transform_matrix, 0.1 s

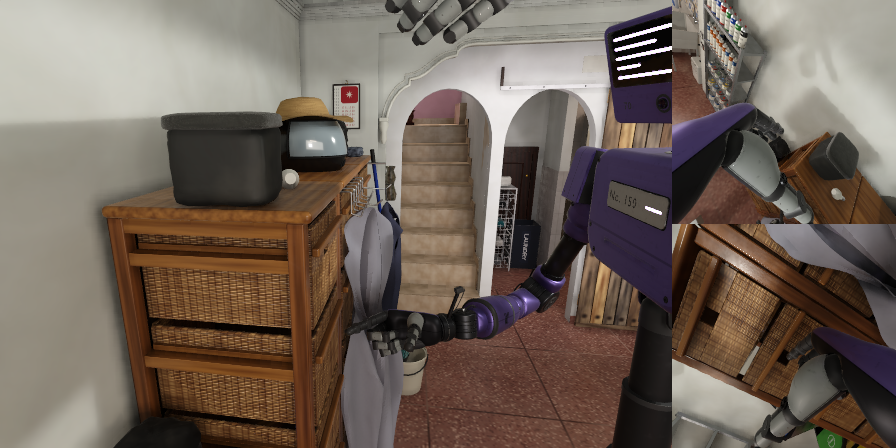R 748 2 176, 44 89 9, 90 -44 -9, 122, tips 26 -19 216, 27 182 217, 11 76 130, -18 70 115, -37 69 104. L 639 370 993, 59 -65 -48, -52 -76 39, 168, tips 26 18 216, 37 -182 218, 7 -183 219, -22 -184 213, -49 -181 180. Camera 678 1065 802, 17 -95 -25, -98 -18 -1
right matrix: 0.037 0.896 0.442 0.748 -0.119 -0.435 0.892 0.002 0.992 -0.086 0.091 0.176; gripper: 0.122; thumb: 0.026 -0.019 0.216; index: 0.027 0.182 0.217; middle: 0.011 0.076 0.130; ring: -0.018 0.070 0.115; little: -0.037 0.069 0.104
left matrix: 0.620 -0.519 0.588 0.639 -0.018 -0.759 -0.651 0.370 0.784 0.393 -0.480 0.993; gripper: 0.168; thumb: 0.026 0.018 0.216; index: 0.037 -0.182 0.218; middle: 0.007 -0.183 0.219; ring: -0.022 -0.184 0.213; little: -0.049 -0.181 0.180

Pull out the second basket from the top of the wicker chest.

right matrix: 0.037 0.896 0.442 0.765 -0.119 -0.436 0.892 0.011 0.992 -0.086 0.091 0.175; thumb: 0.026 -0.018 0.216
left matrix: 0.620 -0.520 0.588 0.639 -0.018 -0.758 -0.652 0.370 0.785 0.393 -0.479 0.993
